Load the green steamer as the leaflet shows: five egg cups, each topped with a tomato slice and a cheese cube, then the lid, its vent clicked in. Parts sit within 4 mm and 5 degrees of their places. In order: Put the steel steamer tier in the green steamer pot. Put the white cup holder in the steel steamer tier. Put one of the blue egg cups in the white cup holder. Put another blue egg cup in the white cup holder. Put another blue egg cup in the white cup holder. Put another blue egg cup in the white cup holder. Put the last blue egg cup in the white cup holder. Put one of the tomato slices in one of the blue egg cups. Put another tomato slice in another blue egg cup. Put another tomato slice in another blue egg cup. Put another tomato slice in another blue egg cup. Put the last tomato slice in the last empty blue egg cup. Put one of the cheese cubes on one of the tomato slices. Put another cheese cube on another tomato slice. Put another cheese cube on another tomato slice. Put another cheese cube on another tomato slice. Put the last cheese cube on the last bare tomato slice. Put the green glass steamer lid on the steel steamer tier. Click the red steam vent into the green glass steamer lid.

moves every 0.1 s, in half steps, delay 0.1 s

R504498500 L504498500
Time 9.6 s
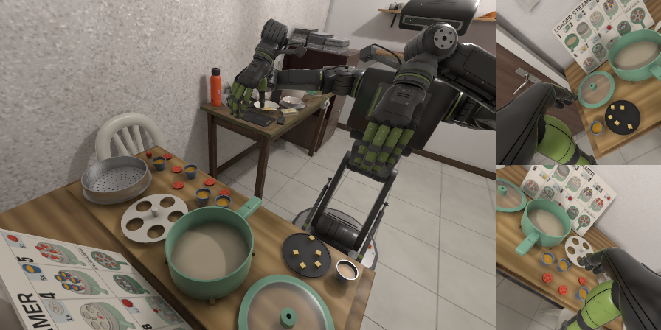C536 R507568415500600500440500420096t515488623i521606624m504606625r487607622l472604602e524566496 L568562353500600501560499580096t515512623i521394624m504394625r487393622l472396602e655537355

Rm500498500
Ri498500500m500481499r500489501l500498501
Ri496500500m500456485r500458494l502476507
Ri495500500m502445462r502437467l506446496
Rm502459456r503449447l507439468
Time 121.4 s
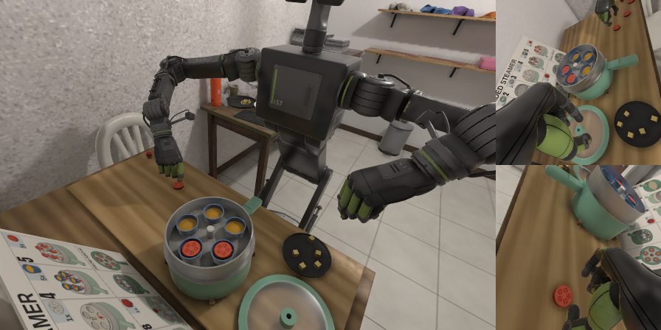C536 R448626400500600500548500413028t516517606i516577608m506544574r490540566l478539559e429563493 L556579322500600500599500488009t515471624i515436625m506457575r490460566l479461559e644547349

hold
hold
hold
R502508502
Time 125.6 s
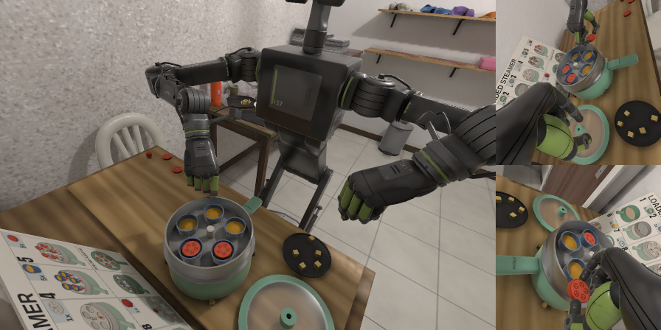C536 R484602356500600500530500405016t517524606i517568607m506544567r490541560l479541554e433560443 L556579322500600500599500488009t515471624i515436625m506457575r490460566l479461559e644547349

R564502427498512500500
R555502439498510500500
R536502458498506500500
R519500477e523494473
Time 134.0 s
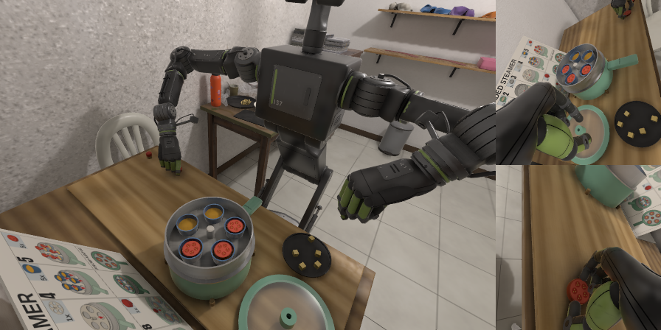C536 R442638421500600500531500405019t517522606i518569607m506544569r491540562l479539556e435558512 L556579322500600500599500488009t515471624i515436625m506457575r490460566l479461559e644547349

R502496502t500502499l500501499
R502484502
R500468500
R502444494500502500500
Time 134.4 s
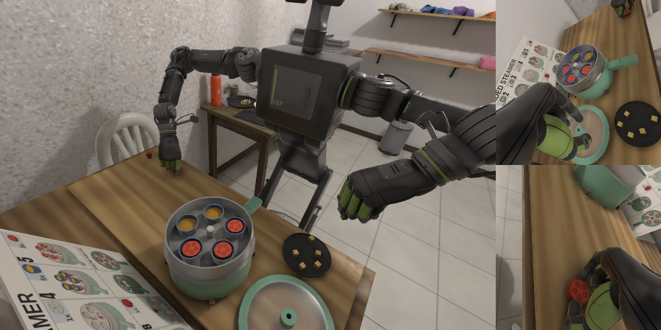C536 R442637422500600500531500405018t517523606i517568607m506544568r490541560l479541554e435557512 L555579322500600500599500488009t515471624i515436625m506457575r490460566l479461559e644547349

R509424482500504500500
R518428455502510500500
R527444429502516500500e474506449
R532456415500520500500e471514431
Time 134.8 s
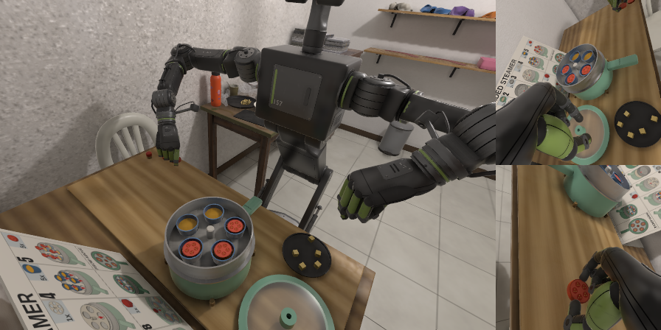C536 R444623416500600500527500404017t517523606i517568607m506544568r490541560l479541554e435555512 L556579322500600500599500488009t515471624i515436625m506457575r490460566l479461559e644547349

R532460411500522500500e472518421
R536464414500522498500
R534460412500520500500
R534460414498520500500
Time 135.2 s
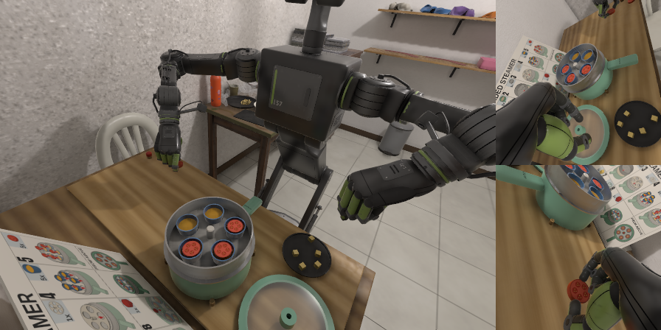C536 R451614397500600501512501401017t517524606i517568607m506544568r490541560l479541554e428559494 L556579322500600500599500488009t515471624i515436625m506457575r490460566l479461559e644548349

R534462416498522500500
R534462414500522500500
R534464412500522502500
R534472410500526502500e515492389
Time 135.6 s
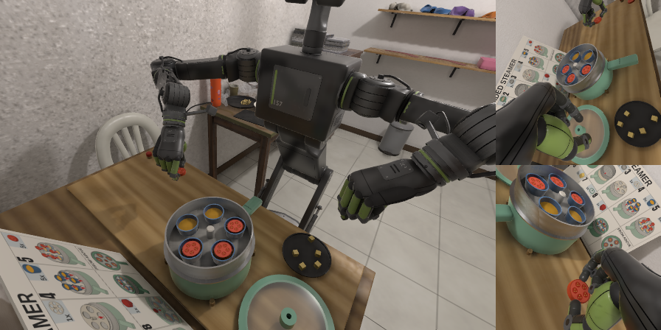C536 R458606377501600501496501400017t517524606i517568607m506544568r490541560l479541554e426561471 L556579322500600500599500488009t515471624i515436625m506457575r490460566l479461559e644548349

R535482408498528500500
R534492410498530500500
R534500412500534500500
R534504414500534502500
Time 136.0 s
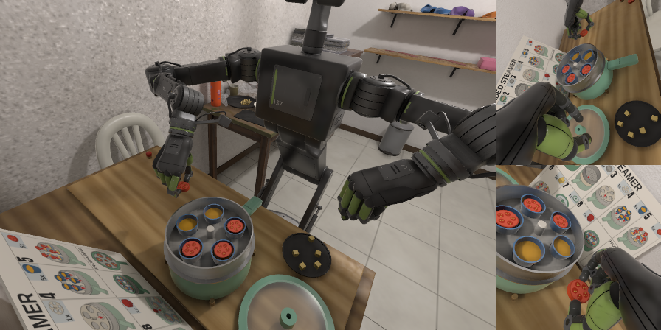C536 R465602356501600501475501403017t517524606i517568607m506544568r490541560l479541554e432560446 L556579322500600500599500488009t515471624i515436625m506457575r490460566l479461559e644547349

R532504419498530502500
R521502441498522502500
R512500465498516500500
R505500486
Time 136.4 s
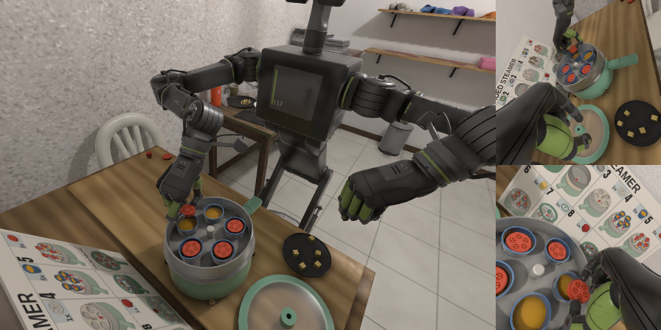C536 R472603338500600501454501411017t517524606i517568607m506544568r490541560l479541554e443561427 L556579322500600500599500488009t515471624i515436625m506457575r490460566l479461559e645547349

hold
hold
R500498504
hold
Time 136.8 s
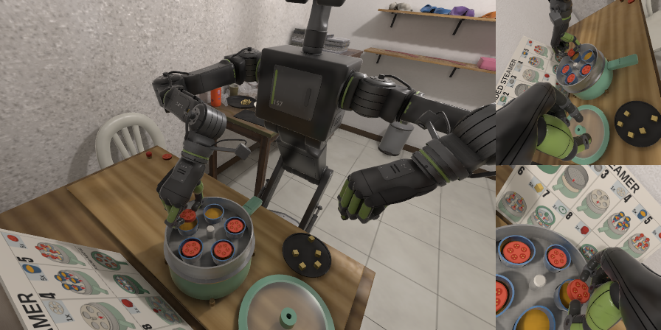C536 R473603336501600500451501413017t517524606i517568607m506544568r490541560l479541554e445561425 L556579322500600500599500488009t515471624i515436625m506457575r490460566l479461559e644547349

hold
hold
R498498504
hold
hold
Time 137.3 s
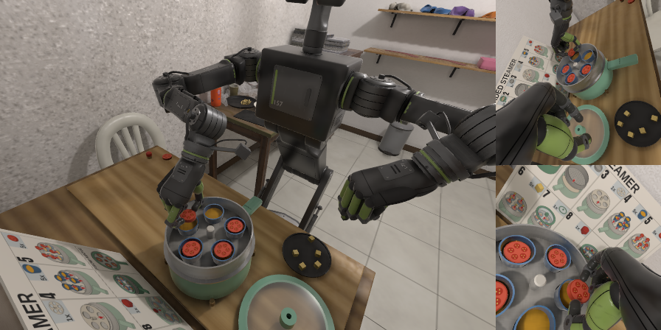C536 R473604336500600500451501413017t517524606i517568607m506544568r490541560l479541554e445561425 L556579322500600500599500488009t515471624i515436625m506457575r490460566l479461559e644547349

R500498504
hold
R498502504500502500500
R496510504500506502500e504498494
R496516502
R498516502
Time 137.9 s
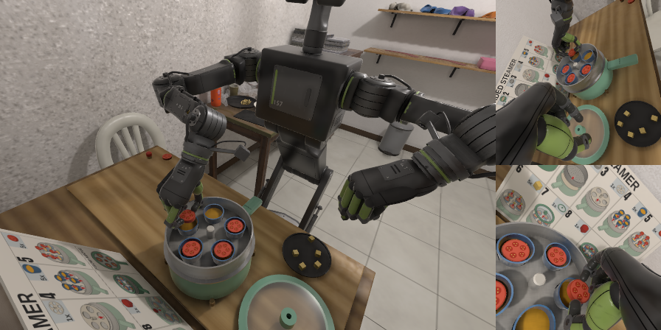C536 R472605337500600501449500414017t517524606i517568607m506544568r490541560l479541554e445561425 L556579322500600500599500488009t515471624i515436625m506457575r490460566l479461559e644547349

R500512504t500501500i500498500
R500504504500502500500t499500500i500499500
Rt500498500i500502500
Rt500495500i500504500
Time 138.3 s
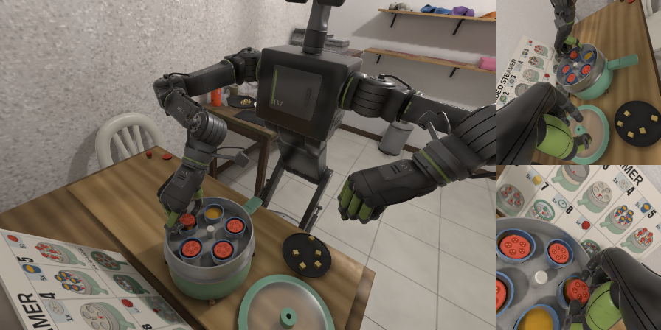C536 R472608337500600501448500414017t517524606i517568608m506544568r490541560l479541554e445562425 L556579322500600500599500488009t515471624i515436625m506457575r490460566l479461559e645547349

Rt499493501i499508500m500500502r500500502l500499501
Rt499495500m500500504l500500502
Rt499499500m500500505l500500503
Rt500501500m500500504r500500502l500500502
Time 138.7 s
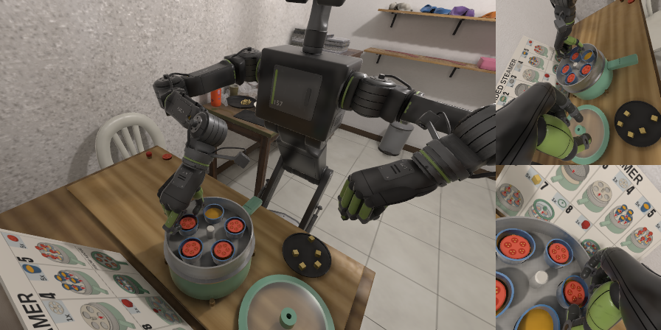C536 R472608337500600501448500415027t516517607i516575608m506543569r490541561l478540555e445562425 L556579322500600500599500488009t515471624i515436625m506457575r490460566l479461559e645547349

Rr500500502l500500502
Rm500500502r500500502
Rm500500501r500500502
Rr500500502l501499501
hold
R500488502r500499501
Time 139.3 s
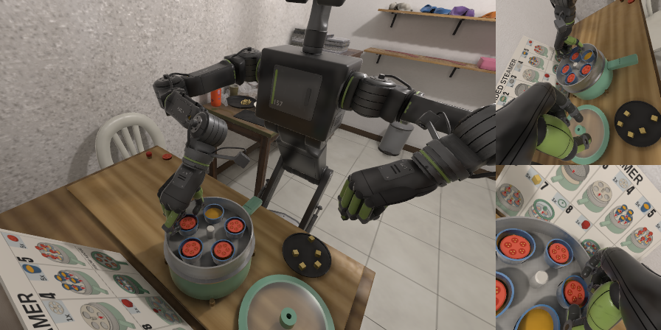C536 R472608337500600501448500415027t516518607i516576608m506543574r490541565l478540559e445562425 L556579322500600500599500488009t515471624i515436625m506457575r490460566l479461559e645547349

R500472504
R491464522498494500500t500499500
R475466555498486500500
R464476584500480500500i500501500
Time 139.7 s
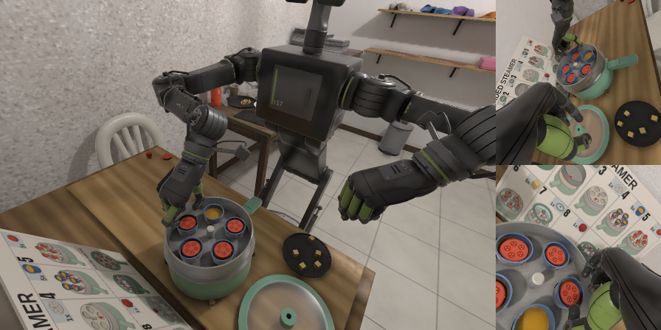C536 R471603338499600500450500414027t516518607i516576608m506543574r490540566l479539559e443561426 L556579322500600500599500488009t515471624i515436625m506457575r490460566l479461559e644547349

R457488598500476500500e441494599
R455498602500474498500t500499500e447492610
R457504602502472498500
R459512602502472500500
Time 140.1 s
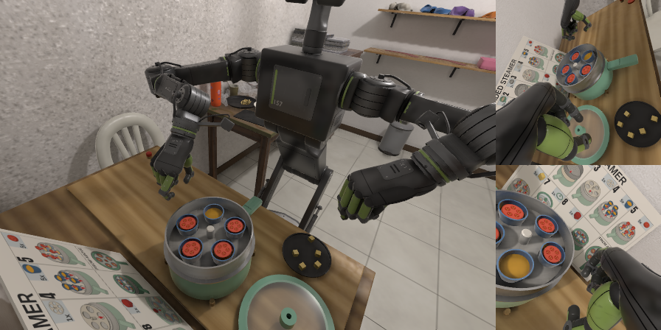C536 R462600358499600499465499406028t516517607i516577608m506543574r490540566l479539559e431559448 L556579322500600500599500488009t515471624i515436625m506457575r490460566l479461559e644547349

R457518600500474500500
R457522600500474498500
R457524598500474498500
R457526598500474500500
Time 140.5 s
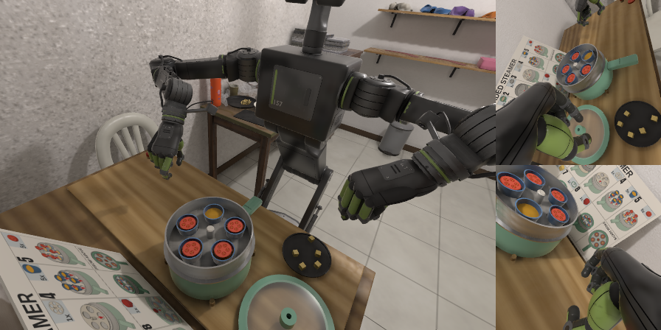C536 R453604380500600499485499401029t516516607i516577608m506543574r490540566l479539559e426560476 L556579322500600500599500488009t515471624i515436625m506457575r490460566l479461559e645547349

R457526598502474500500
R457526596502474500500
R457526596500474500500
R457526596500474500500
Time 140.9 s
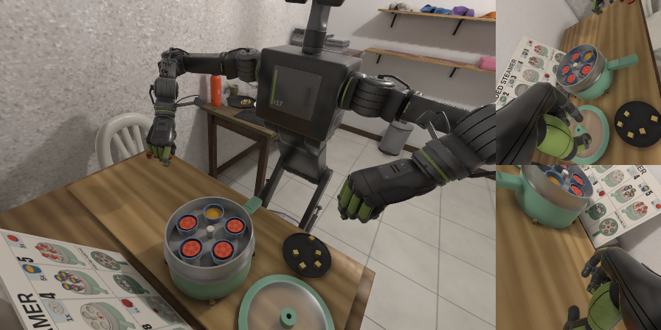C536 R444610402500600500505500400029t516516607i516577608m506543574r490540566l479539559e430557501 L556579322500600500599500488009t515471624i515436625m506457575r490460566l479461559e644547349

R457528598500474500500
R457528598500474500500
R457526598502472500500
R459530592502472500500
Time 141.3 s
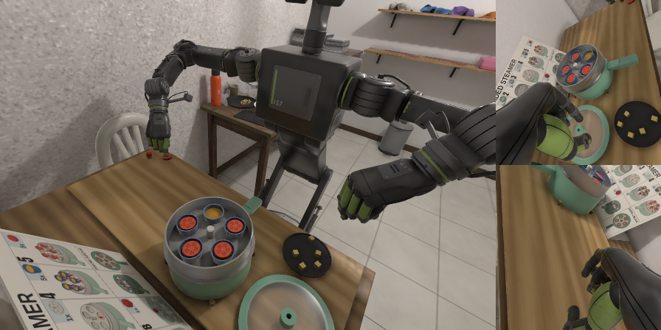C536 R434617423500600499524499403029t516516607i516577608m506543574r490540566l479539559e438551519 L556579322500600500599500488009t515471624i515436625m506457575r490460566l479461559e644547349

R464538584500472500500
R473542563500476500500
R487540529500482500500
R498530506
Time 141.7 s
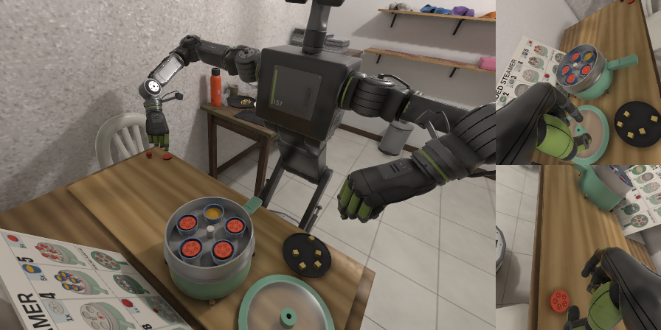C536 R427625441500600499543499410029t516516607i516577608m506543574r490540566l479539559e443548524 L556579322500600500599500488009t515471624i515436625m506457575r490460566l479461559e644547349

R502514500
hold
R502498500500498502500
hold
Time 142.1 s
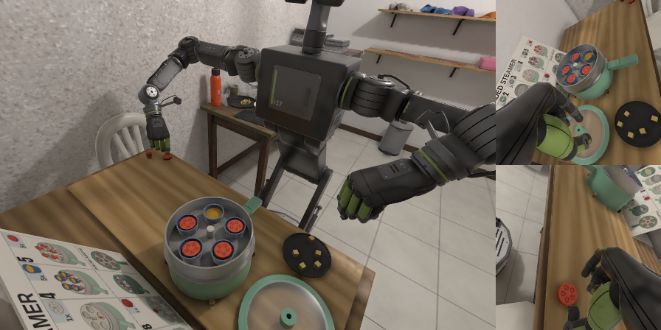C536 R426629442501600499546499411029t516516607i516577608m506543574r490540566l479539559e442549523 L555579322500600500599500488009t515471624i515436625m506457575r490460566l479461559e644547349

hold
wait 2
R502498498
hold
hold
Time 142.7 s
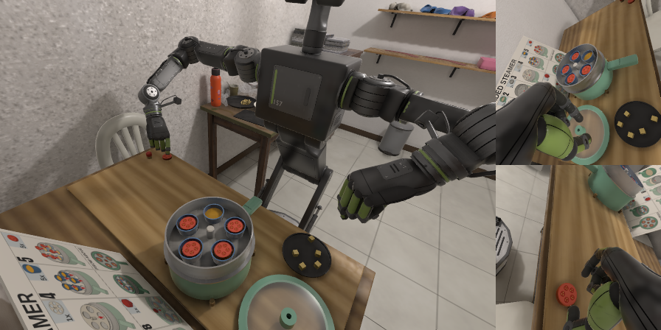C536 R426629441500600499547499412029t516516607i516577608m506543574r490540566l479539559e441549523 L555579322500600500599500488009t515471624i515436625m506457575r490460566l479461559e644547349

R502498500
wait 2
R502508502
R502518502502500498500
R504528502
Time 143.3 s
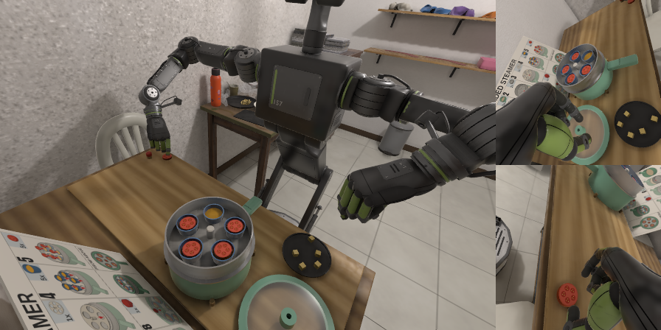C536 R427631442500600499547500412029t516516607i516577608m506543574r490540566l479539559e441549523 L556579322500600500599500488009t515471624i515436625m506457575r490460566l479461559e644547349

R502534502
R500530502
R502520500
R502508500
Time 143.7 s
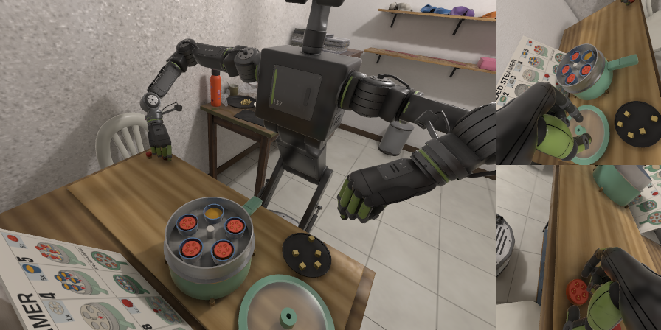C536 R427637442501600500547500412029t516516607i516577608m506543574r490540566l479539559e440551520 L555579322500600500599500488009t515471624i515436625m506457575r490460566l479461559e644547349

hold
hold
Rt501505499i501495500
hold
Rt501505500i501495500
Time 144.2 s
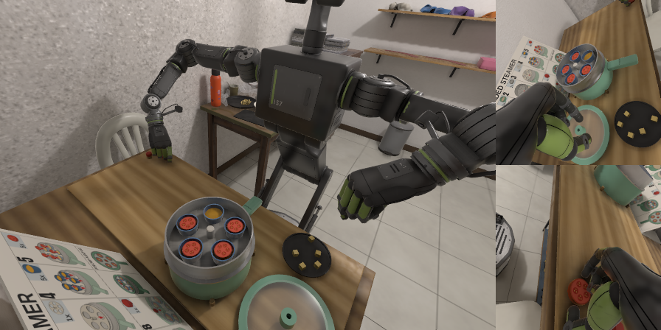C536 R427638442501600500547500412027t516517607i516576608m506543574r490540566l479539559e439552520 L556579322500600500599500488009t515471624i515436625m506457575r490460566l479461559e644547349

Rt500503500i500495500
Ri500495500
Rt500499500i499500500
Ri500499499m500500499r500500499
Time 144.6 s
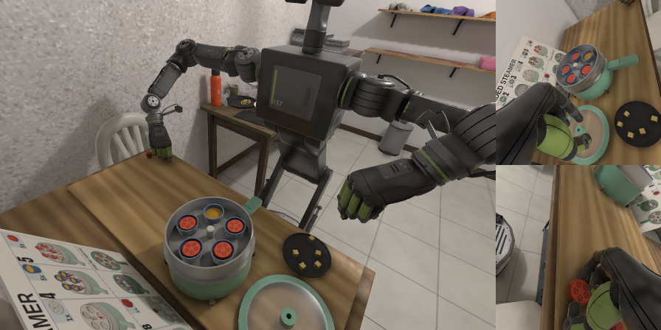C536 R427638442501600500547500412020t516521606i517570608m506543574r490540566l479539559e439551520 L556579322500600500599500488009t515471624i515436625m506457575r490460566l479461559e644547349

Rt500501500i500499499m500500497r500500497l500500498
Rt500503499i501496499
Rm500500497r500500497l501500497
Rm500500497r500500497
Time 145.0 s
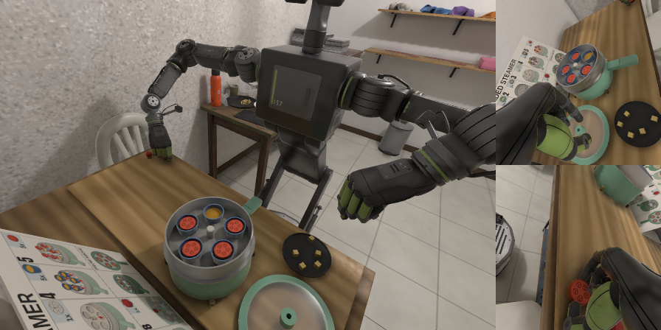C536 R427638442501600500547500412019t516522606i517569607m506543571r490540563l478539557e439551520 L555579322500600500599500488009t515471624i515436625m506457575r490460566l479461559e644547349

Ri500496499m500500497r500501498l500501498
Rr500501498
R500496500t500501500i500497500
R500484500r500501499
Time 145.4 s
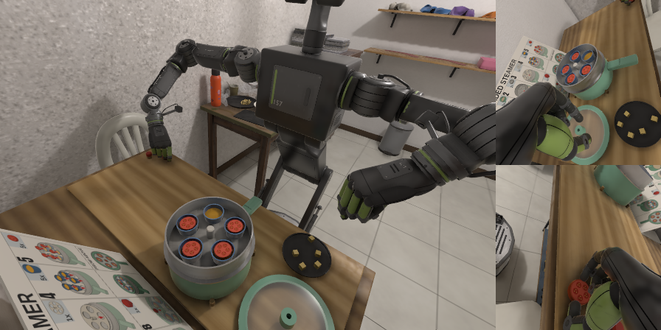C536 R427638442501600500547500412018t517523606i517569607m506543568r490541561l478540555e439551520 L555579322500600500599500488009t515471624i515436625m506457575r490460566l479461559e644547349

R502464500i500498499r500501500
R508438490
R517422477500498500500
R534434450500496500500t500502499i500497499
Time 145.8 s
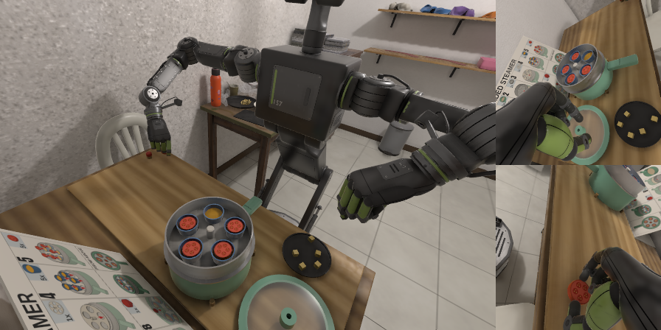C536 R428628440500600500547500412018t517523607i517568607m506543568r490541560l478540555e441550522 L555579322500600500599500488009t515471624i515436625m506457575r490460566l479461559e644547349

R550454426500494500500
R556468415500494500500
R558470411500494500500e465522442
R558470413500494500500e465518430
